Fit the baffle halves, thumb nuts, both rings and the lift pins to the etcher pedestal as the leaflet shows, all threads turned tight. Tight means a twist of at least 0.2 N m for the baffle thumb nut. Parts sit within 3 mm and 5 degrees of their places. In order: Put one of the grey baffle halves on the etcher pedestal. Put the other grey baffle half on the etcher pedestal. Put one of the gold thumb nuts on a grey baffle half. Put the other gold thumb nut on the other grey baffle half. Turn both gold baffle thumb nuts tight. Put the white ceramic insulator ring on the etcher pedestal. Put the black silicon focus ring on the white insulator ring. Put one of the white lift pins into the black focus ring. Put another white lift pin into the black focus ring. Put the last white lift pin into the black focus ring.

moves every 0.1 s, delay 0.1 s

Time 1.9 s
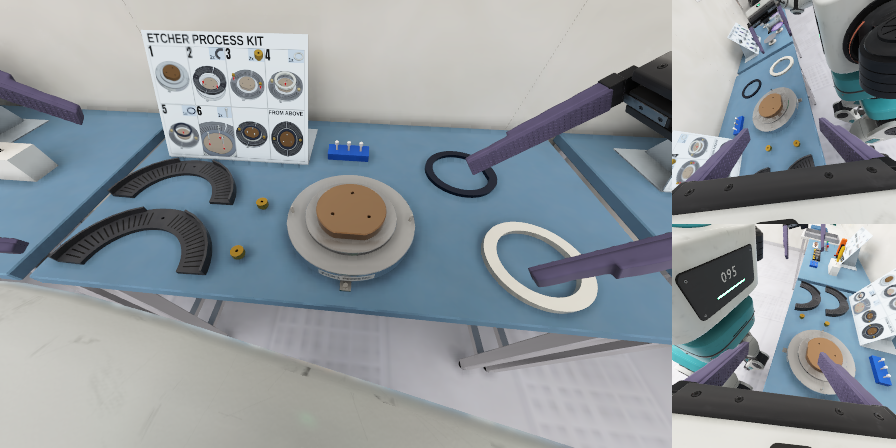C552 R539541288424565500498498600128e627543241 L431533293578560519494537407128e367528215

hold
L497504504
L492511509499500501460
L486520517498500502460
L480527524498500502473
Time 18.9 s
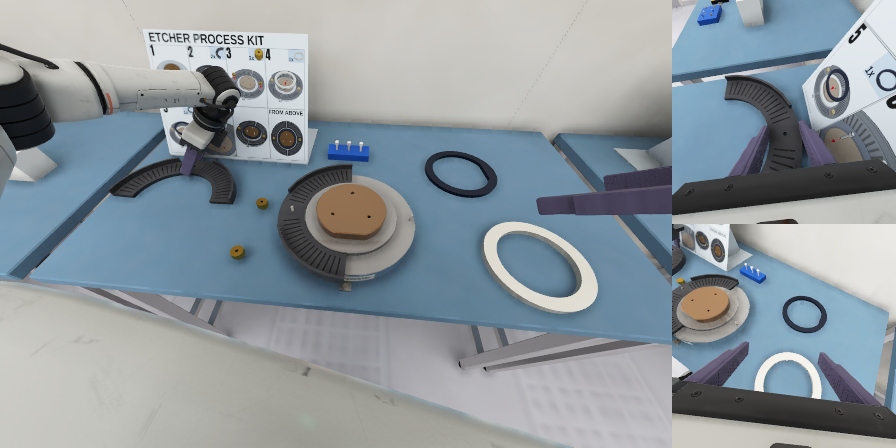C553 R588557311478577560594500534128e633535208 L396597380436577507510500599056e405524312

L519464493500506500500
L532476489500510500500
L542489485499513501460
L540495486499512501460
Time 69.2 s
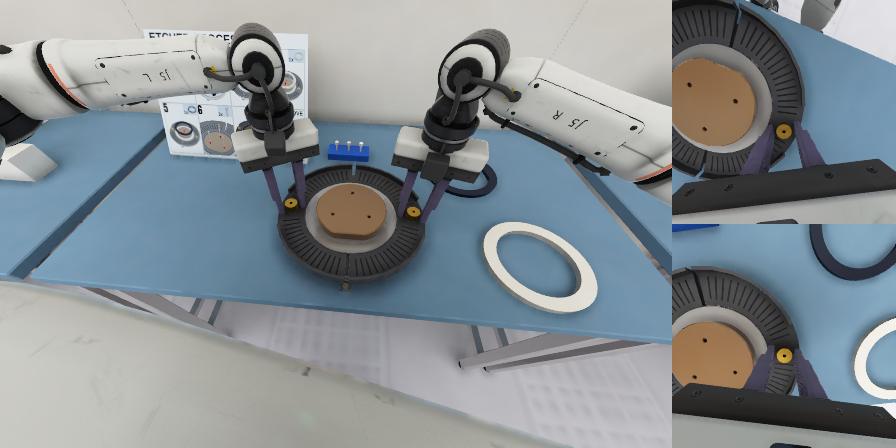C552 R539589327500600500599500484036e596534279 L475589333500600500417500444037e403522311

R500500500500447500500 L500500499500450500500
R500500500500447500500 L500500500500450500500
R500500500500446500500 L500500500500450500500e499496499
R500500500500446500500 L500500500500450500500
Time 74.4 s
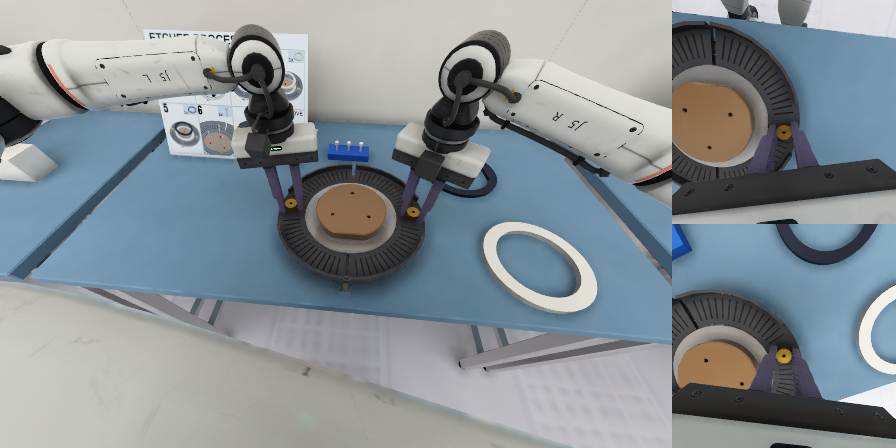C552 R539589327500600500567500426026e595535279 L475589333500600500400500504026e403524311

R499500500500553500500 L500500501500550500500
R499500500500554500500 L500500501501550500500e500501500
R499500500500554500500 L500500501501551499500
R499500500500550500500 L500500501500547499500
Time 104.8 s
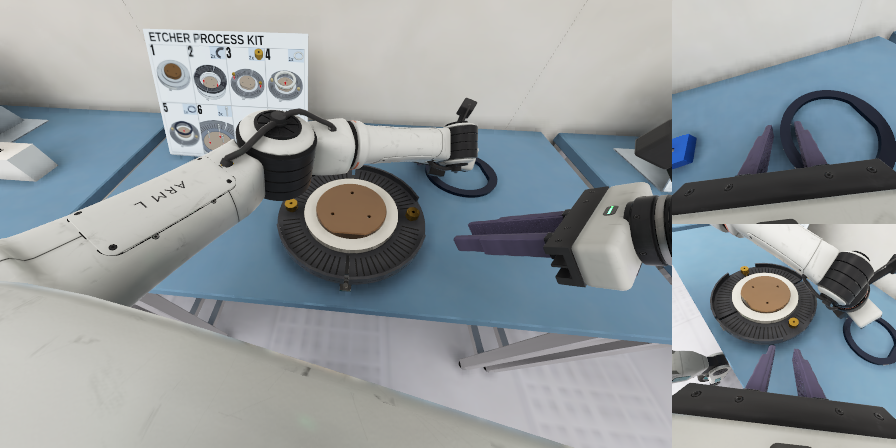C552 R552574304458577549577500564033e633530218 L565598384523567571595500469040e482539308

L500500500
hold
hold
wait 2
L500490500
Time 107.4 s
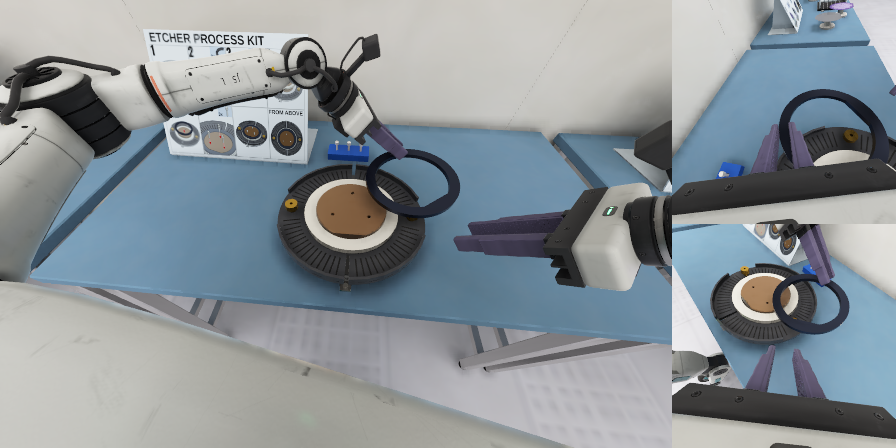C552 R552575304458577549577500564033e633531217 L533573360574567508510500400018e418534318

L479500485500519500500
L479500485500518499500
L480500485499518500500
L481501487499517500500
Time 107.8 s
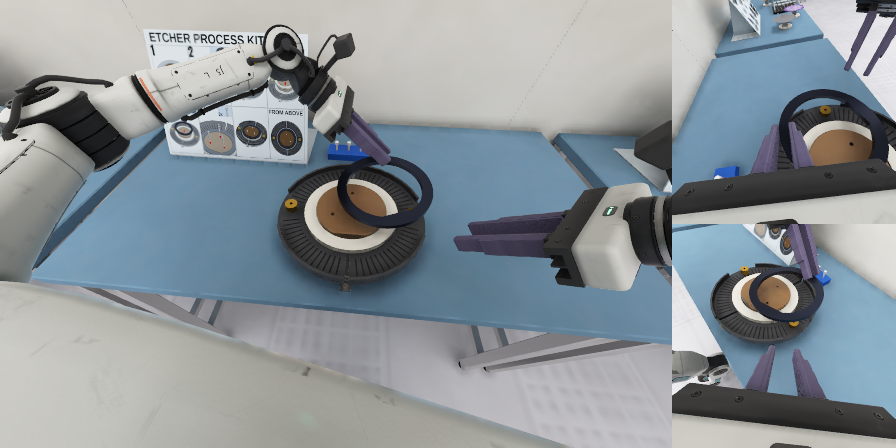C552 R552575304458577549577500564033e633531217 L526573354573567489485501401018e416537317

L483503488499515500500
L487508491499511500500
L492511494499507500500
L497511497
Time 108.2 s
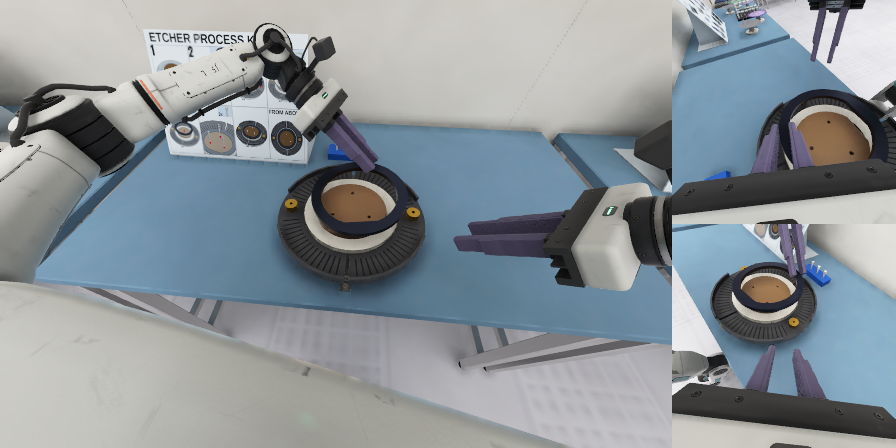C552 R552575304458577549577500564033e633531217 L518576349569567472462501408018e416540317

L499507499
L500504500
hold
hold
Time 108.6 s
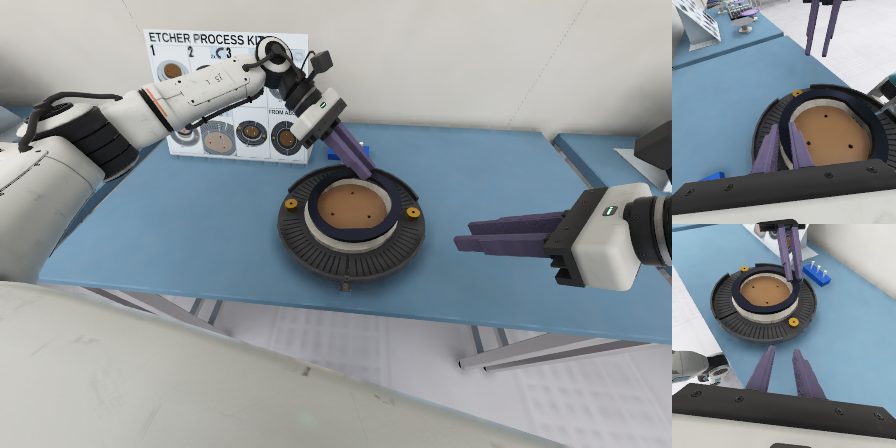C552 R552575304458577549577500564033e633531218 L517579348568567471460501408018e416541317

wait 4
L499500500499501501500
L499500500498503503500
L500501499498504503500
L500502499499503503500
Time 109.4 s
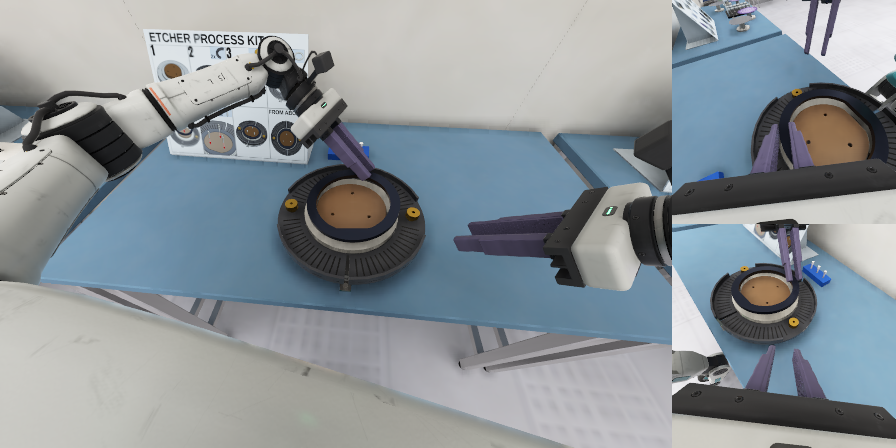C552 R552575304458577549577500564033e633531217 L517579348566568468458498409018e420540318

L499503500499502503500
L499504501
L500505500
L500505500
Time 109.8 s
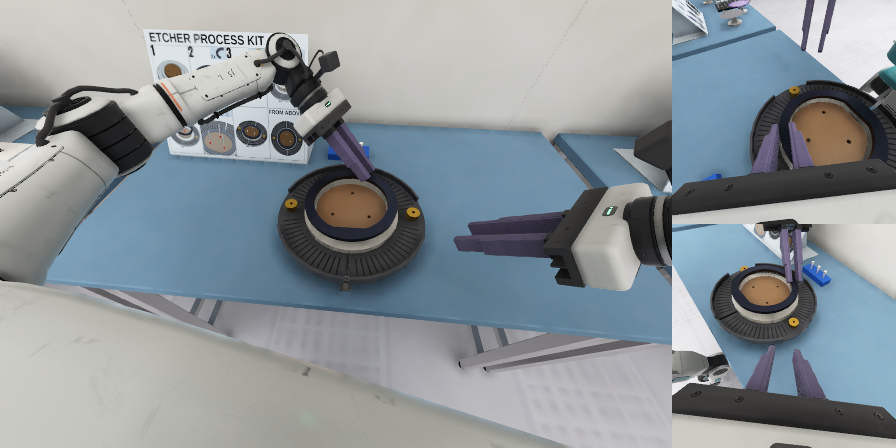C552 R552575304458577549577500564033e633531217 L517581348563570466455496411018e422540319

L499504500
L499504500
L500504499500500500511
L500503499
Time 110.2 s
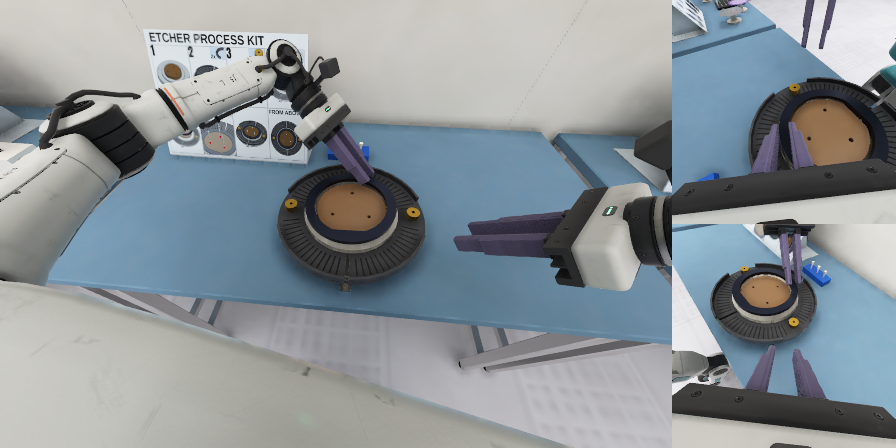C552 R552575304458577549577500564033e633531217 L517583348563570466456496411018e421541318

hold
hold
hold
hold
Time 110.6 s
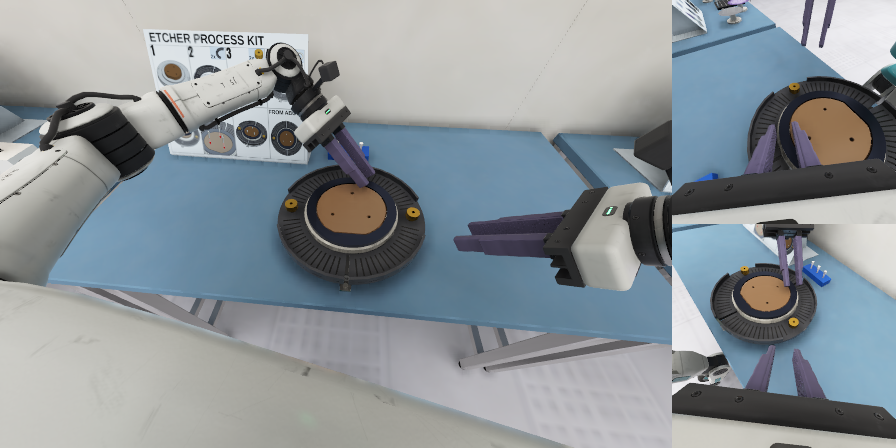C552 R552575304458577549577500564033e633531218 L517583348563570466456497410029e421541318

hold
hold
L500489500
L500480502500499500500
L501483509501493500500
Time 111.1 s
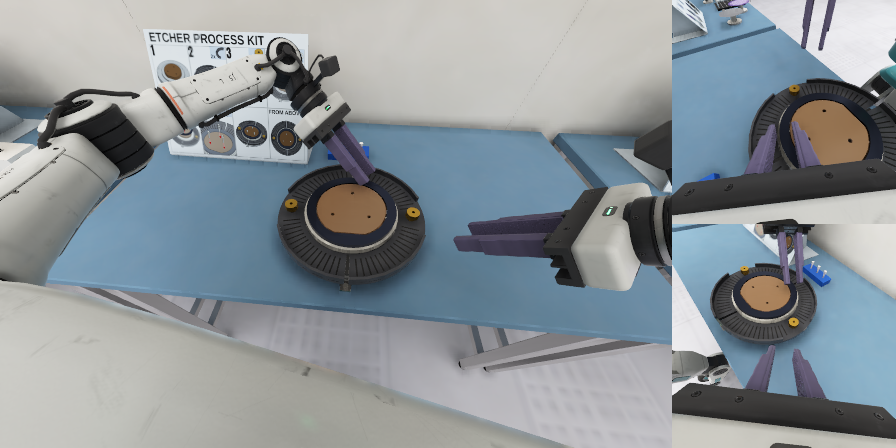C553 R552575304458577549577500564033e633531217 L517580348563570466456496410029e421540318

L501493517501486501493
L500498522501482501500e488493498
L500499523501481501500e487491497
L500500523501481501500e489495497
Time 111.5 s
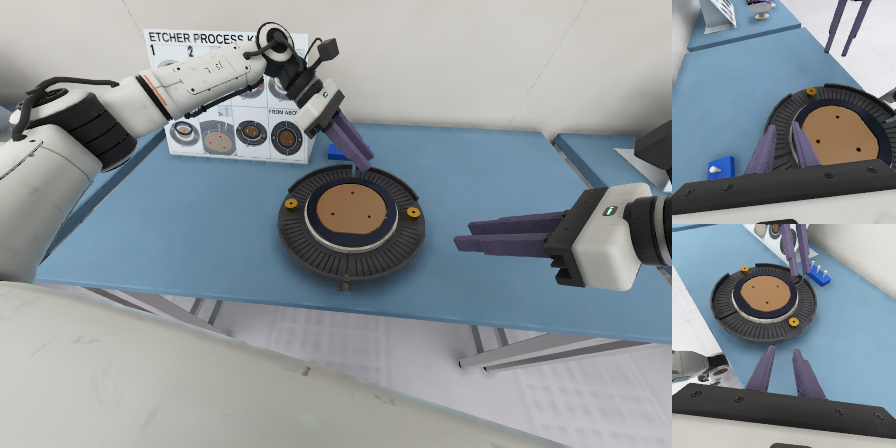C552 R552575304458577549577500564033e633531218 L517577357568571483479497402026e416536317

L500500523501480501500e490496497
L500500523500480501500e493495498
L499499523500481501500e494492498
L499500522501481502500
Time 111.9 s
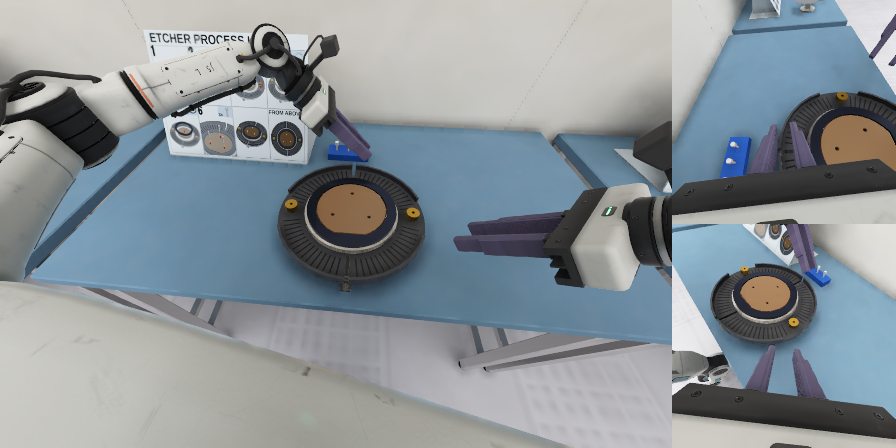C552 R552575304458577549577500564033e633531218 L517577366569572502505497400022e414535317

L499500522501481502500
L498500522500481501500
L498500523500481501500
L498500523500481502500
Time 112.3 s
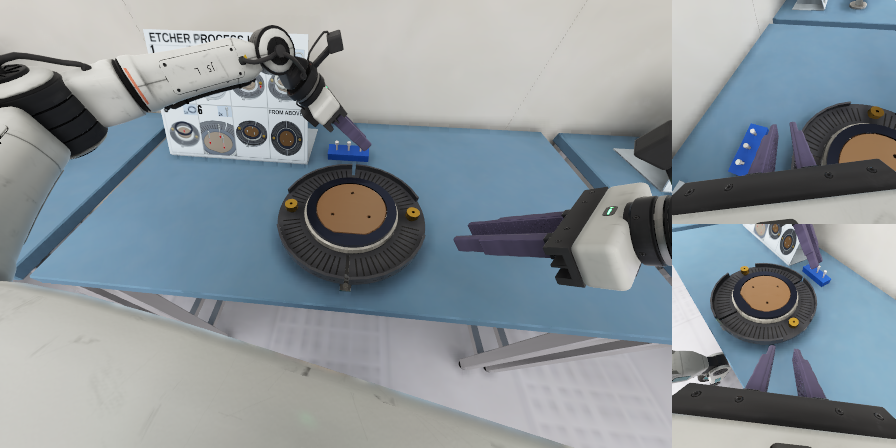C552 R552575304458577549577500564033e633531218 L516577376564574521534498406022e413531316

L498500522500481502500
L497500522500481502500
L497500522500481502500
L498501521500482501500
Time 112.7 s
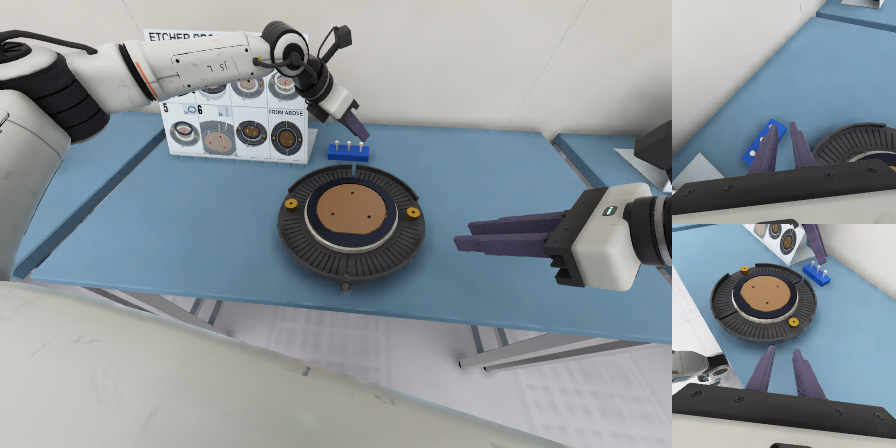C552 R552575304458577549577500564033e633531218 L515577386553576538559499419022e417526317

L498504518500484501500
L500508514500489501500
L502512509500494501500
L502509505500497500500
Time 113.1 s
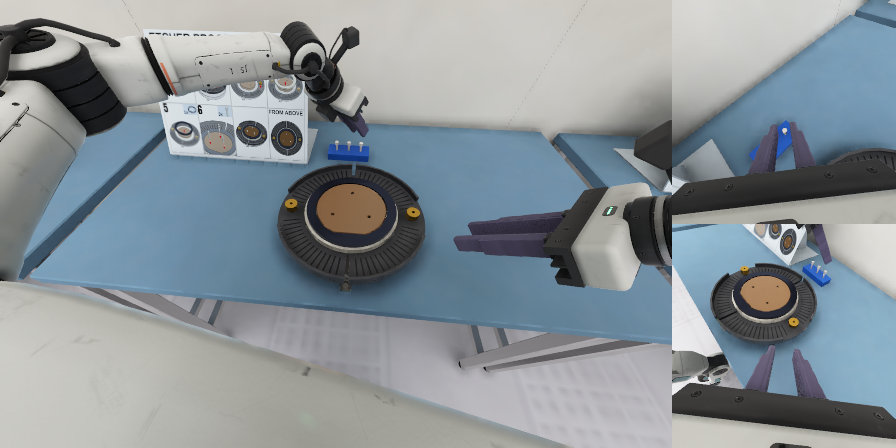C552 R552575304458577549577500564033e633531218 L515580393543577548574500433022e424524319

L501503502
hold
hold
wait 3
L502506502
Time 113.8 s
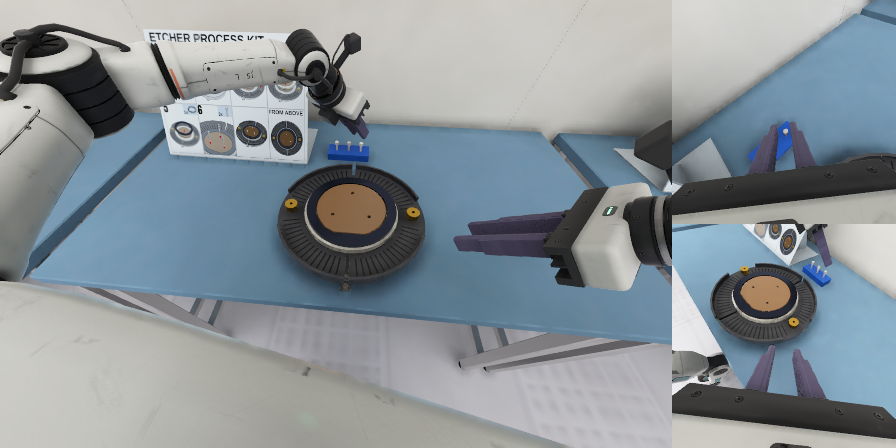C552 R552575304458577549577500564033e633531218 L516581394543576548575500434022e425525319

L504512504
L505517505
L505517505
L503515503
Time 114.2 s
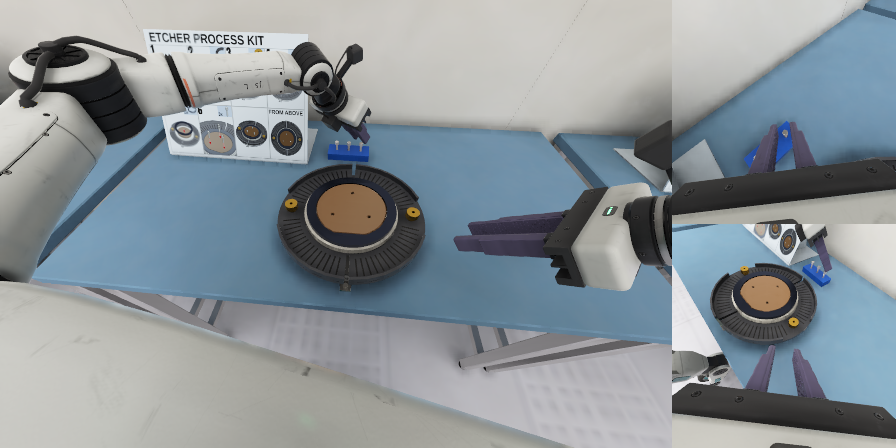C552 R552575304458577549577500564033e633531218 L517587396543577548575500434022e427527320

L502511502500500500478
L501506501
hold
L500501500
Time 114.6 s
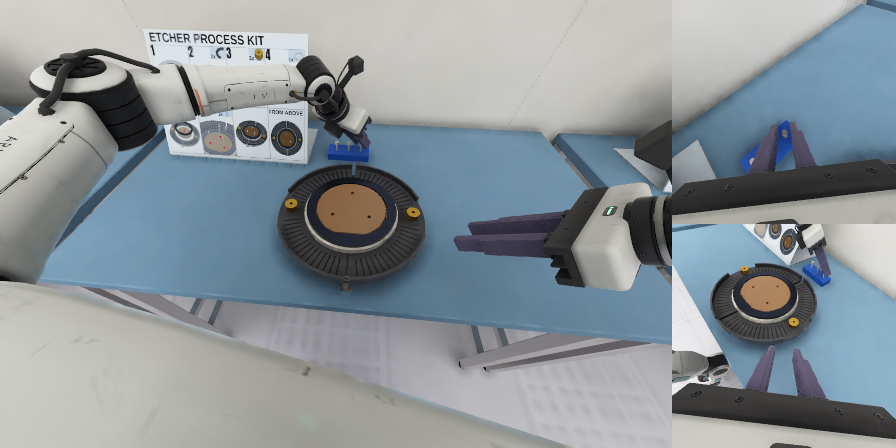C552 R552575304458577549577500564033e633531218 L518591396543577548575500434022e429530320

hold
hold
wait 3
L500490500
L500479499
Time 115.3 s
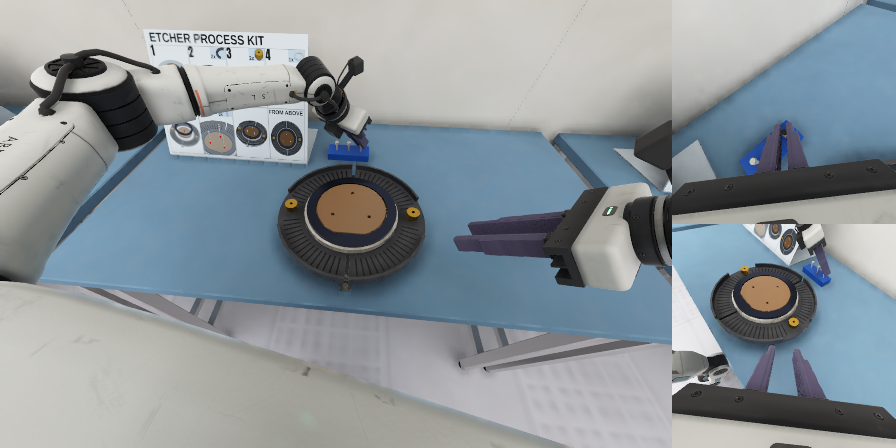C552 R552575304458577549577500564033e633531218 L518590396542577548575500434009e429529320

L498468493500501500500
L496464484500503500500e486480496
L492472470500506500500e475481493
L488485456499508500500
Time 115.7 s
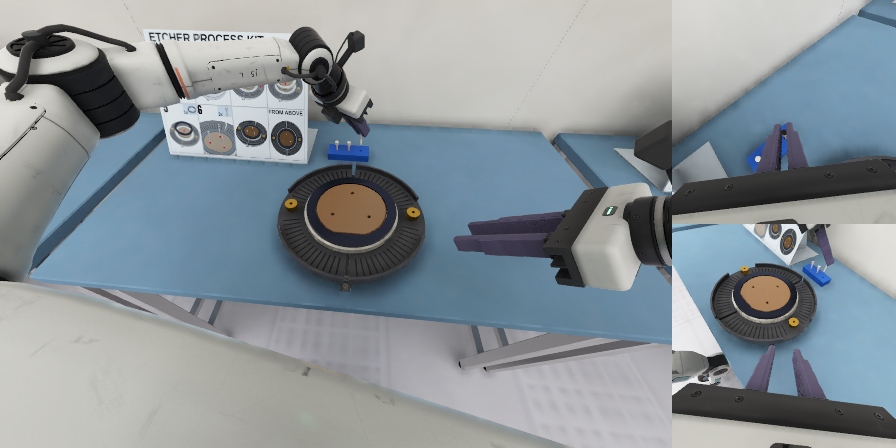C552 R552575304458577549577500564033e633530218 L517577391544576547573500432009e422522318

L486492450499509500500
L485493448499509500500
L486493447499509500500
L486493447499509500500
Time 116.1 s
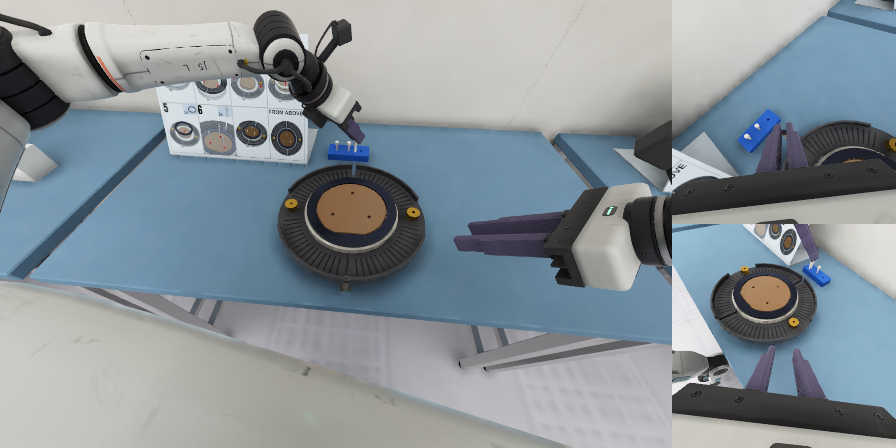C552 R552575304458576549576500564033e633531217 L511573372549576542565500424009e409520314

L486493448499510501500e471496483
L486494448499510501500e472496482
L486494447499509500500e473499481
L486495448499509500500e475501481
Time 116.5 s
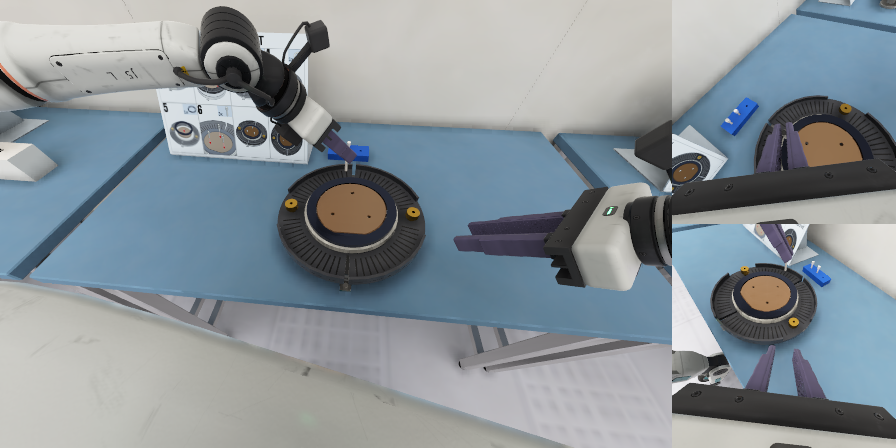C552 R552575304458577549576500564033e633531217 L505570349554576535554501416009e396519306

L487500453499509500500e478503482
L489506460499507500500
L493512475499505500500
L497516490
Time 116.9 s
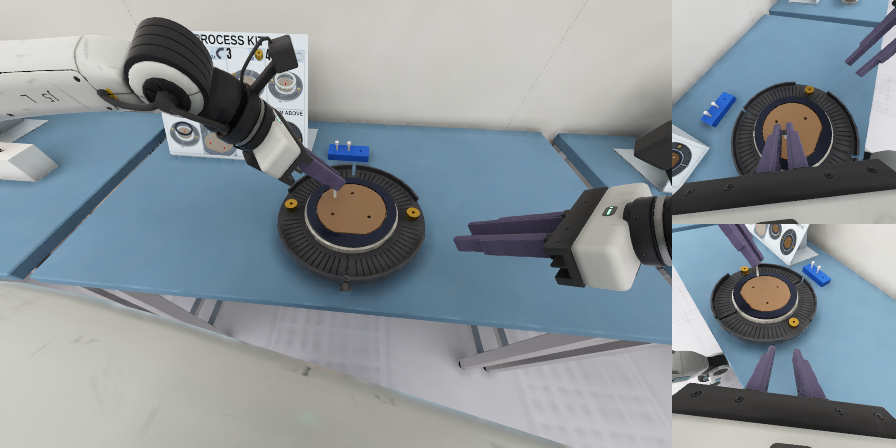C552 R552575304458576549576500564033e633531218 L499570328559576528543500410009e385521298

L500514497
L501509499
L500505500
hold
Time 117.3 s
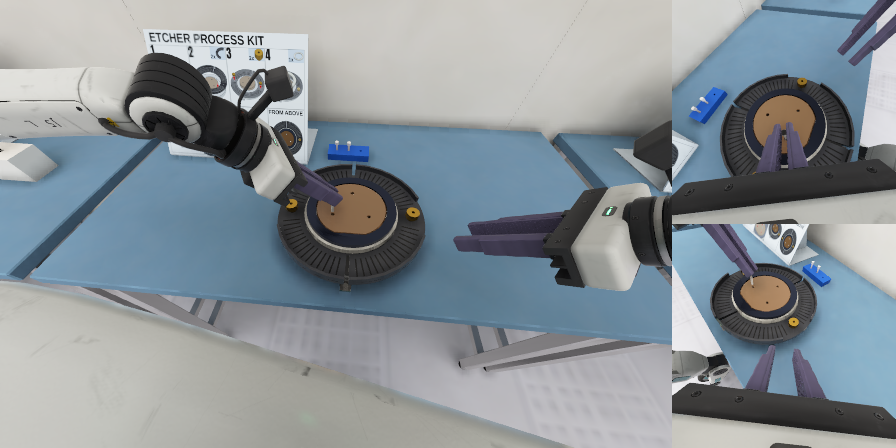C552 R552575304458577549577500564033e633531218 L499575326559577526541499409009e385523298

hold
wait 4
L500501500
L500503500
L500505500
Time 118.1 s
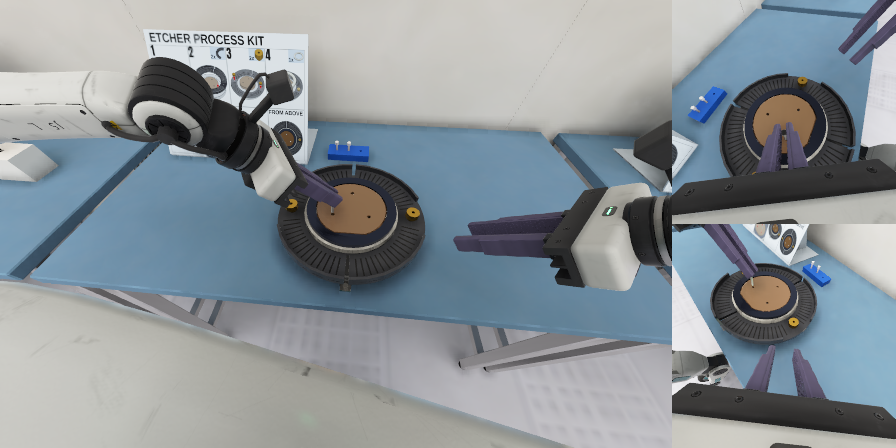C552 R552575304458577549577500564033e633531218 L499576326559577526541500409009e385523298

L500506500
L500506500
L500505500
L500505500
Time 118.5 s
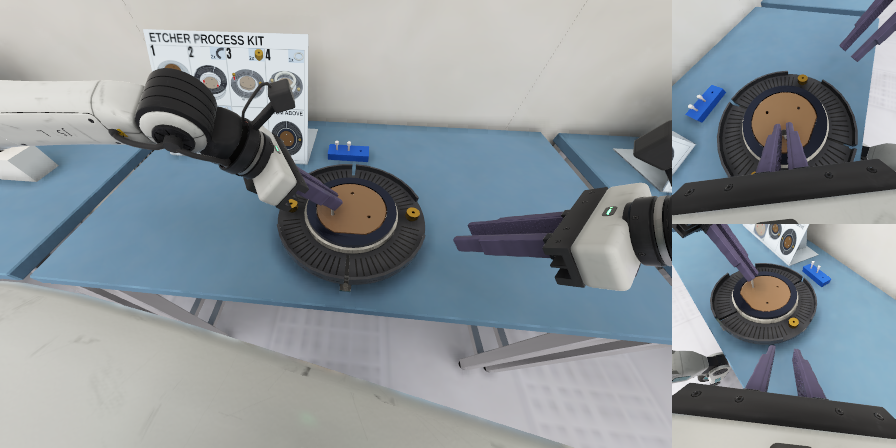C552 R552575304458577549577500564033e633531218 L499578326559576526541500409009e385524298

L500505500
L500505500
L500505500
L500505500500500500510
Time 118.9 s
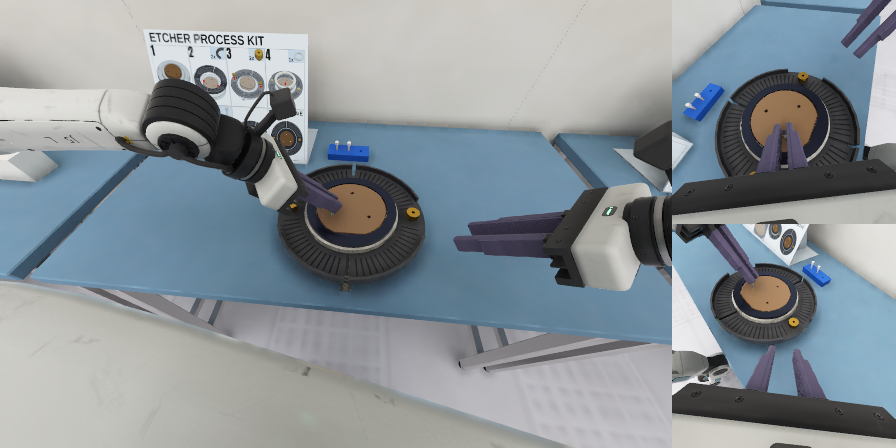C552 R552575304458577549577500564033e633531218 L499580326559576526541500409009e385525298

L500504500
hold
hold
hold
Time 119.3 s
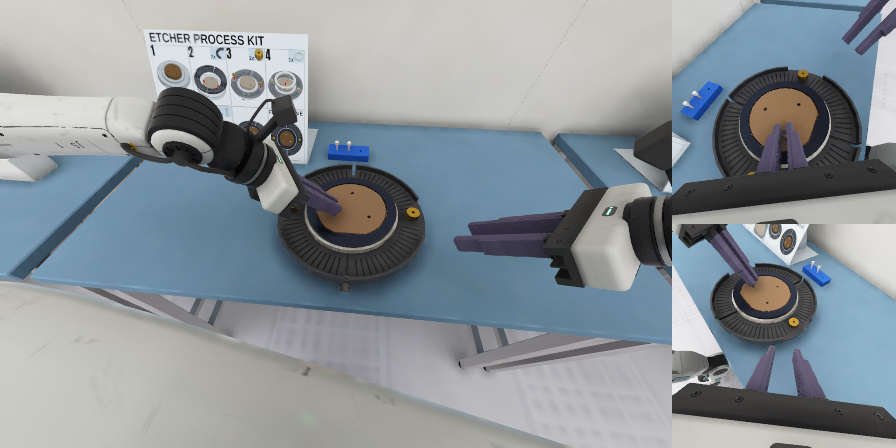C552 R552575304458577549577500564033e633531218 L499582326559577526541500409018e385526298

hold
hold
L500490500
L500481503
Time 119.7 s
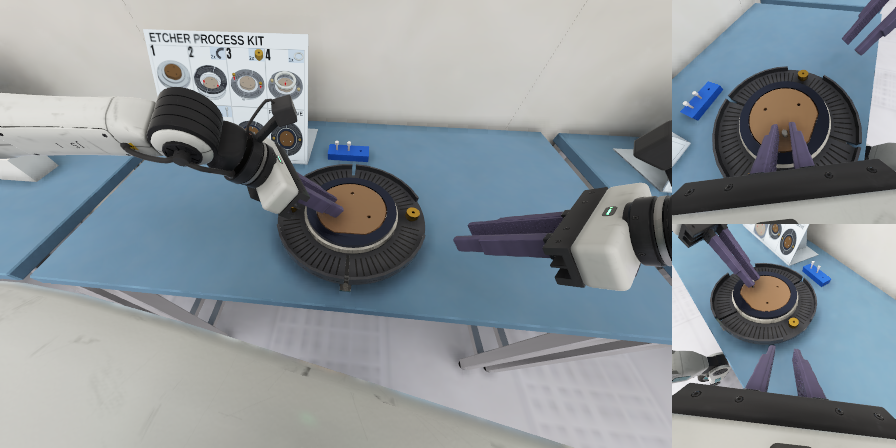C552 R552575304458577549577500564033e633531218 L499581326559577526541499409019e385525298

L502483518500497501500
L504490535500493501503e511490510
L506497547500491500500
L506500552500491500500
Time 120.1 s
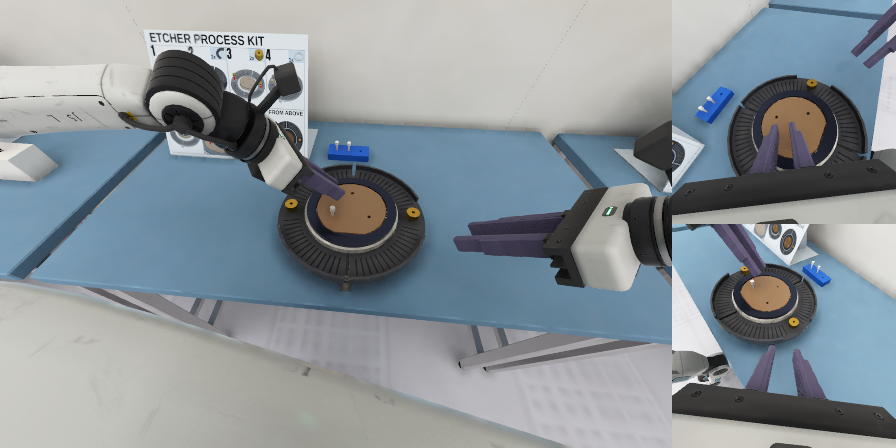C552 R552575304458577549577500564033e633531218 L500575337556577530547500412019e389522302

L506502554500490500500
L505502554501490500500
L505503554501490500500e523499515
L506502554501490499500e525499515
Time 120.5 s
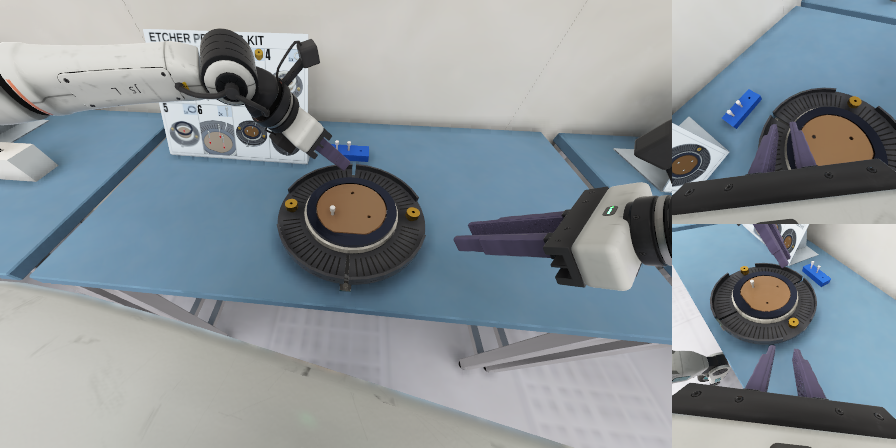C552 R552575304459577549577500564033e633531218 L502576360551577538559500420022e399522309

L506502554501490499500e527500515
L505503553501490500500
L505504549501491500500
L506506543501492500500
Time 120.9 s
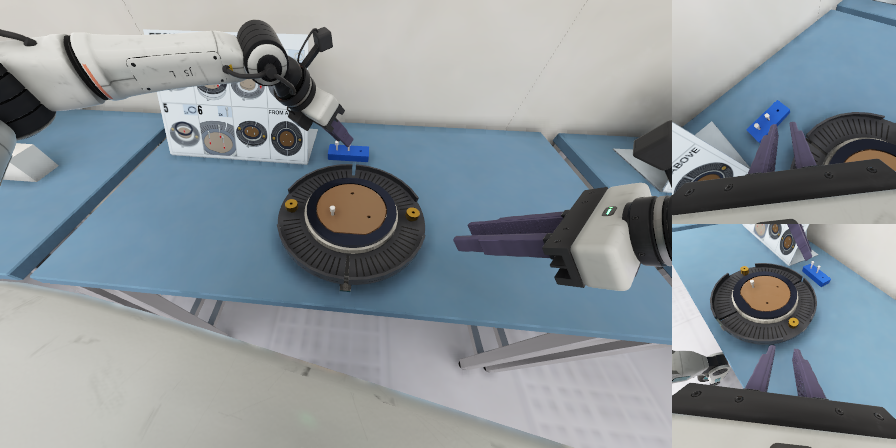C552 R552575304459577549577500564033e633531218 L505577384546577545570499429022e412523315

L505510529501494500500
L504512514
L502509505
L500503502
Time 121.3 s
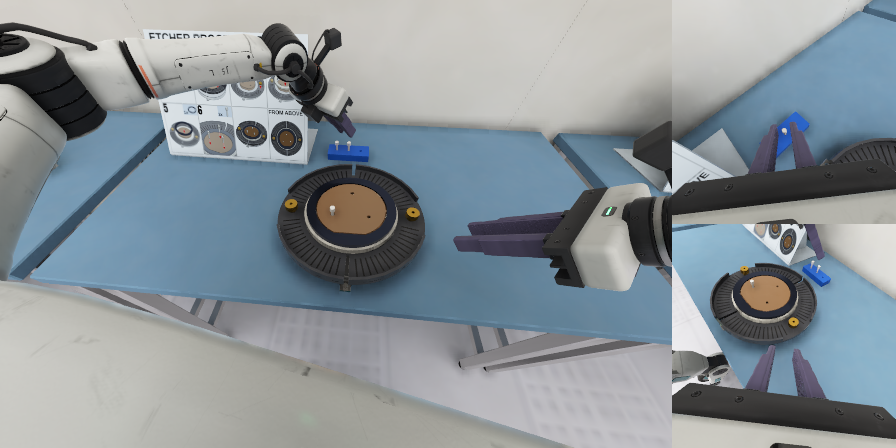C552 R552575304458577549577500564033e633531218 L507581394543577548575500434022e418525318

hold
hold
hold
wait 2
L502506503
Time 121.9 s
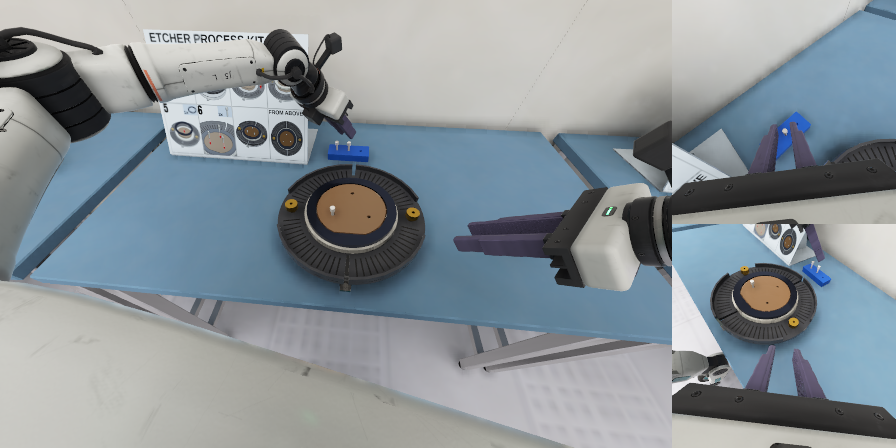C552 R552575304458577549577500564033e633531218 L507581394543577548575500434022e418525318

L504512505
L505517506
L505517505
L503515504
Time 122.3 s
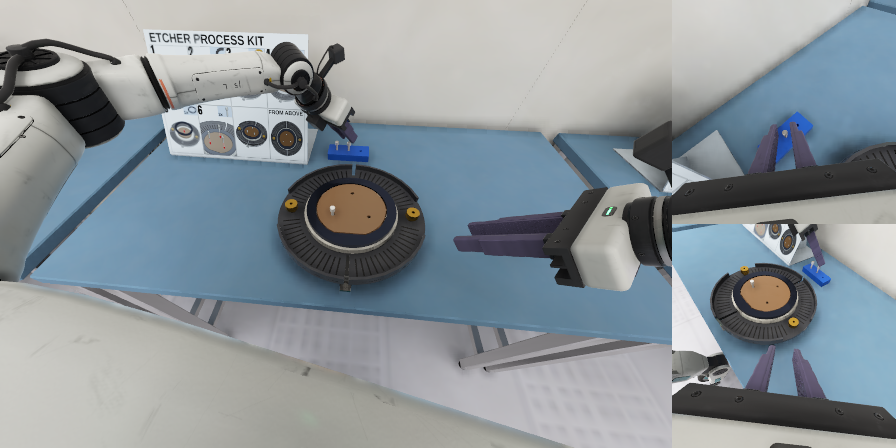C552 R552575304458577549577500564033e633531218 L509587396543577548575500434022e420528318

L502511502500500500478
L501506501
L500503500
hold
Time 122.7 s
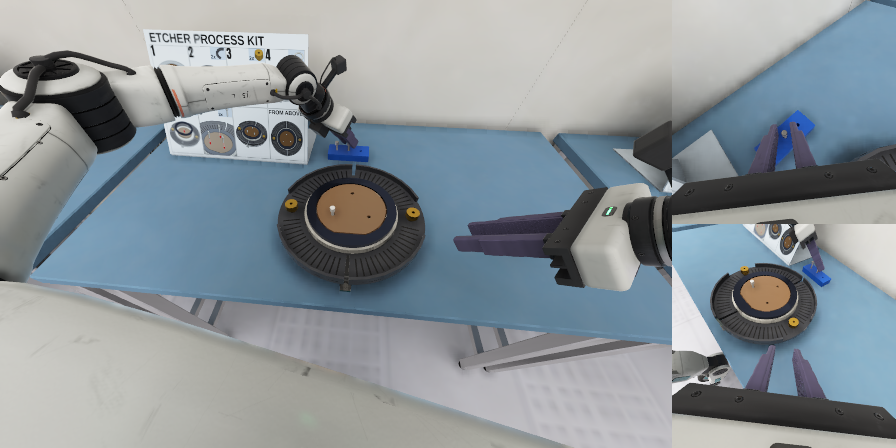C552 R552575304458577549577500564033e633531218 L510591397543577548575500434022e422530319

hold
hold
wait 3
L500490500
L500479499
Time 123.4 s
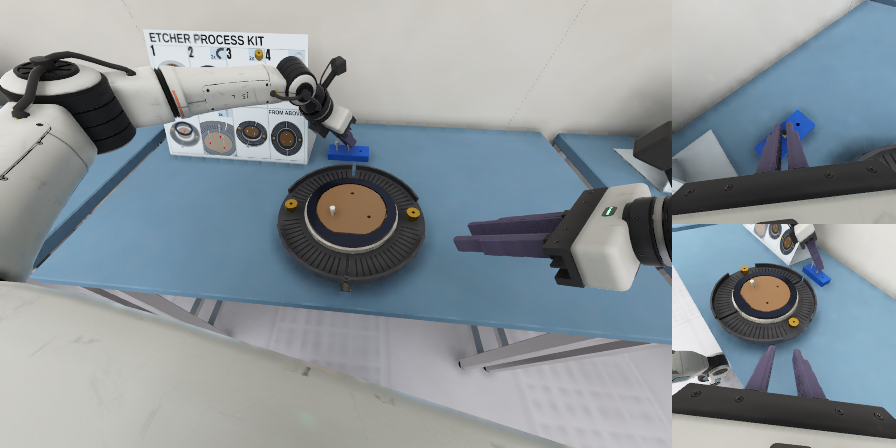C552 R552575304458577549577500564033e633531218 L509591397543577548575500434009e422530319

L500469495
L500465488500499500500e493477496
L500472472500497500500e487477494
L500482458500495501500
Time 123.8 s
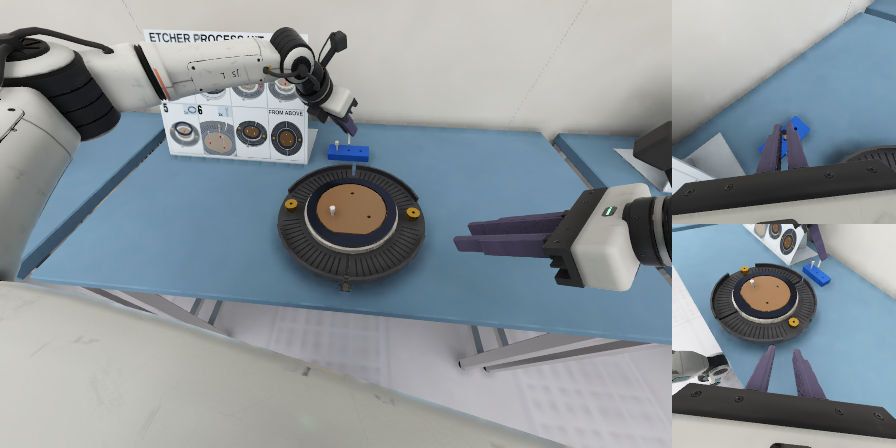C553 R552575304458577549577500564033e633531217 L509577393542576549576500435009e418521317

L500489452500495500500
L499491450499495500500
L499492450499494500500
L500492450499494501500
